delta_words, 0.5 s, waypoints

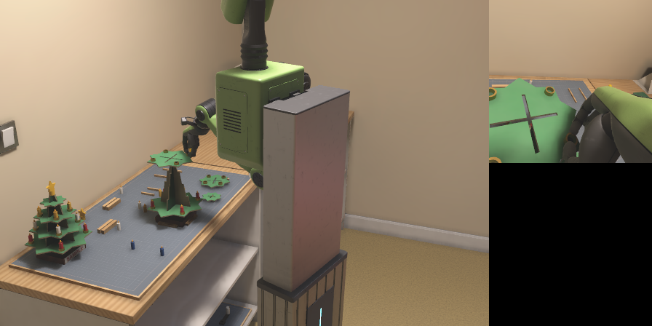R -205 704 1777, -13 99 -5, -41 -1 91, 5, tips 17 33 107, 18 60 109, 6 45 63, -10 43 56. Base. Camera 949, 0 38 92, 100 1 0

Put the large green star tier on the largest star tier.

R right 5 down 6 near 1 cw 1 close 5t503525482i506474479m500499501r500500500 B500500500
